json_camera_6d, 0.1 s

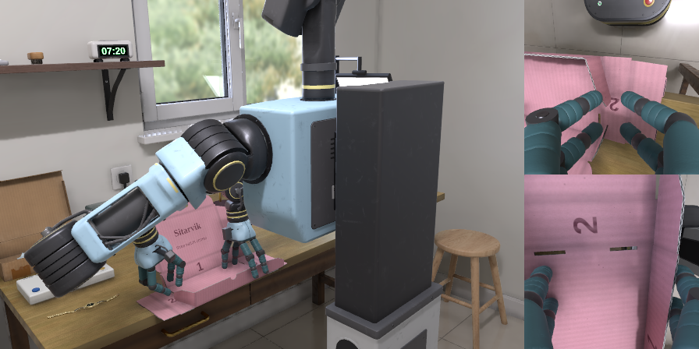R -49 254 1296, 12 98 16, 67 4 -74, 112, tips 18 -66 132, 19 66 131, -19 66 131, -19 -66 131. L -226 262 1129, 27 85 46, -66 51 -55, 17, tips 18 17 131, 19 -17 131, -19 -17 131, -19 17 131. Base. Camera 584, -3 -97 -25
{"right": {"position": [-0.049, 0.254, 1.296], "rotation": [0.735, -0.194, 0.650, 0.668, 0.040, -0.743], "gripper": 0.112, "thumb": [0.018, -0.066, 0.132], "index": [0.019, 0.066, 0.131], "middle": [-0.019, 0.066, 0.131], "ring": [-0.019, -0.066, 0.131]}, "left": {"position": [-0.226, 0.262, 1.129], "rotation": [0.702, 0.151, -0.696, -0.659, 0.508, -0.555], "gripper": 0.017, "thumb": [0.018, 0.017, 0.131], "index": [0.019, -0.017, 0.131], "middle": [-0.019, -0.017, 0.131], "ring": [-0.019, 0.017, 0.131]}, "base": [0.000, 0.000, 0.000]}

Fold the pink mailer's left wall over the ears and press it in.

{"right": {"position": [-0.048, 0.263, 1.299], "rotation": [0.730, -0.188, 0.657, 0.667, -0.010, -0.745], "gripper": 0.112, "thumb": [0.017, -0.064, 0.132], "index": [0.019, 0.066, 0.131], "middle": [-0.019, 0.064, 0.132], "ring": [-0.019, -0.065, 0.131]}, "left": {"position": [-0.223, 0.277, 1.095], "rotation": [0.776, 0.148, -0.614, -0.525, 0.690, -0.498], "gripper": 0.020, "thumb": [0.018, 0.018, 0.131], "index": [0.019, -0.018, 0.131], "middle": [-0.019, -0.017, 0.131], "ring": [-0.019, 0.018, 0.131]}, "base": [0.000, 0.000, 0.000]}
